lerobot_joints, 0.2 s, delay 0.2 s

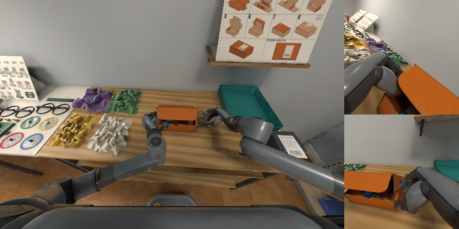R joints -9 79 -24 141 19 -32 99, 466 -164 943, 15 63 -76, 99 -16 6, 29, tips 17 24 124, 26 70 125, 6 70 125, -15 70 121. L joints 15 35 -62 112 -47 -83 160, 533 86 910, 85 -33 -42, -41 -90 -13, 0, tips 16 -36 123, 24 -53 125, 6 -50 123, -13 -48 120. Torso joints 647. Base. Head 0 50. Camera 126 0 1397, 64 0 -77, 0 -100 0
{"right_j1.pos": -9.4, "right_j2.pos": 79.0, "right_j3.pos": -23.9, "right_j4.pos": 140.7, "right_j5.pos": 19.4, "right_j6.pos": -31.6, "right_j7.pos": 98.9, "right_grip.pos": 31, "right_thumb_x.pos": 16.8, "right_thumb_y.pos": 23.9, "right_thumb_z.pos": 124.0, "right_index_x.pos": 25.6, "right_index_y.pos": 69.9, "right_index_z.pos": 124.7, "right_middle_x.pos": 5.6, "right_middle_y.pos": 69.8, "right_middle_z.pos": 125.0, "right_ring_x.pos": -14.6, "right_ring_y.pos": 70.1, "right_ring_z.pos": 120.9, "left_j1.pos": 14.7, "left_j2.pos": 35.1, "left_j3.pos": -62.4, "left_j4.pos": 112.2, "left_j5.pos": -46.9, "left_j6.pos": -83.5, "left_j7.pos": 160.3, "left_grip.pos": 0, "left_thumb_x.pos": 16.5, "left_thumb_y.pos": -35.6, "left_thumb_z.pos": 123.3, "left_index_x.pos": 23.9, "left_index_y.pos": -52.5, "left_index_z.pos": 125.4, "left_middle_x.pos": 5.6, "left_middle_y.pos": -50.1, "left_middle_z.pos": 123.5, "left_ring_x.pos": -12.7, "left_ring_y.pos": -47.9, "left_ring_z.pos": 120.3, "t1.pos": 646.9, "forward.pos": 0.0, "left.pos": 0.0, "turn_left.pos": 0.0, "pan.pos": 0.1, "tilt.pos": 50.1}

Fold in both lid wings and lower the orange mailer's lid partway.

{"right_j1.pos": 19.0, "right_j2.pos": 88.4, "right_j3.pos": -27.9, "right_j4.pos": 143.7, "right_j5.pos": 54.9, "right_j6.pos": -50.3, "right_j7.pos": 69.1, "right_grip.pos": 31, "right_thumb_x.pos": 16.9, "right_thumb_y.pos": 24.4, "right_thumb_z.pos": 123.5, "right_index_x.pos": 25.5, "right_index_y.pos": 69.9, "right_index_z.pos": 124.9, "right_middle_x.pos": 5.6, "right_middle_y.pos": 69.8, "right_middle_z.pos": 125.0, "right_ring_x.pos": -15.1, "right_ring_y.pos": 70.0, "right_ring_z.pos": 120.9, "left_j1.pos": 14.9, "left_j2.pos": 35.3, "left_j3.pos": -62.8, "left_j4.pos": 112.0, "left_j5.pos": -46.4, "left_j6.pos": -83.2, "left_j7.pos": 160.2, "left_grip.pos": 0, "left_thumb_x.pos": 16.0, "left_thumb_y.pos": -53.4, "left_thumb_z.pos": 116.4, "left_index_x.pos": 23.0, "left_index_y.pos": -35.6, "left_index_z.pos": 117.8, "left_middle_x.pos": 5.6, "left_middle_y.pos": -49.5, "left_middle_z.pos": 122.8, "left_ring_x.pos": -12.6, "left_ring_y.pos": -47.8, "left_ring_z.pos": 120.3, "t1.pos": 648.3, "forward.pos": 0.0, "left.pos": 0.0, "turn_left.pos": 0.0, "pan.pos": 0.1, "tilt.pos": 50.1}
